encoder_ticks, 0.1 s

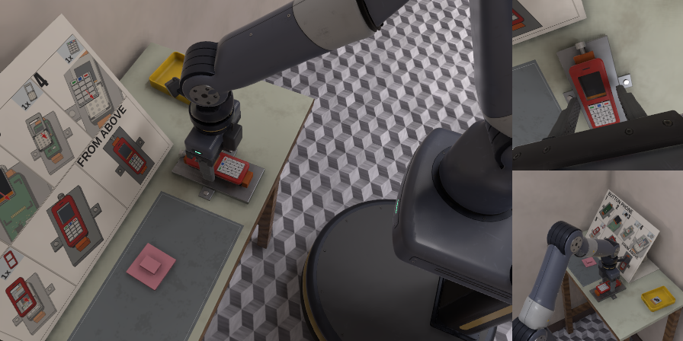R joints -20 43 83 0 54 21, 514 162 44, 0 -1 -100, -1 -100 1, 59. Torso joints 467. Base. Camera 305 514 698, 18 -47 -86, -92 -39 3
1824,2537,2990,2046,2668,2282,59,467,0,0,2048

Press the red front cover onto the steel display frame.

1824,2521,2987,2047,2685,2281,59,467,0,0,2048
